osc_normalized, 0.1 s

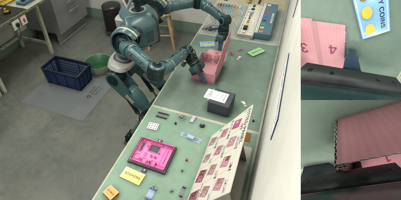R 489 -107 24, 58 -1 -82, 2 100 0, 9. L 486 265 13, -7 0 -100, 17 99 -1, 0. Base. Camera 790 -1419 1082, -34 66 -67, 91 40 -6

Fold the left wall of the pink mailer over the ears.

[0.000, 0.000, 0.000, 0.000, 0.000, 0.000, 0.89, -0.002, -0.007, 0.006, 0.005, 0.001, 0.007, 0.99, 0.000, 0.000, 0.000]
